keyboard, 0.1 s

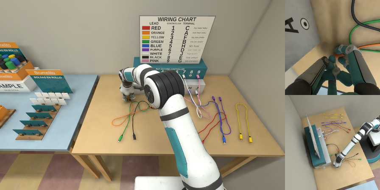R -105 696 688, -5 96 27, -87 9 -48, 24, tips 0 24 108, 24 -9 145, 15 21 146, 5 -9 127, 23 9 80. Base. Head 0 45. Camera 1557, 0 71 71, 100 0 0

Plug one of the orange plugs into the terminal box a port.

> z9
